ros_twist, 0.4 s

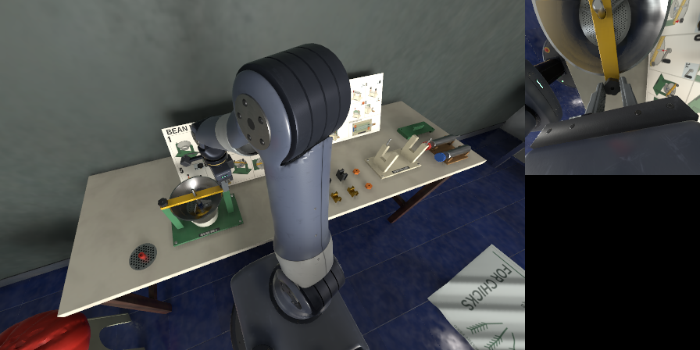R 423 112 191, -1 -1 -100, 99 14 -1, 28. Base. Camera 11 126 742, 58 -22 -79, -36 -93 0

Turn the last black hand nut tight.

twist: {linear: {x: -0.001, y: -0.001, z: -0.001}, angular: {x: -0.02, y: -0.01, z: -2.08}}
gripper: {position: 0.000}
cmd_vel: {linear: {x: 0.000, y: 0.000}, angular: {z: 0.000}}
